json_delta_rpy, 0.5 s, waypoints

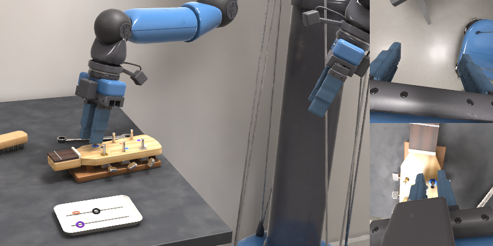R 458 -438 71, 22 -13 -97, -51 -86 0, 21. L 459 3 195, 13 -37 -92, -99 -1 -13, 94. Camera 1561 -28 560, -91 -18 -36, -21 98 5

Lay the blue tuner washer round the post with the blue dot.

{"right": {"position": {"x": 0.6, "y": -0.4, "z": -11.2}, "rotation": {"roll": 0.0, "pitch": -0.1, "yaw": 0.0}, "grip": 0.14}, "left": {"position": {"x": -0.2, "y": 0.1, "z": 0.1}}}
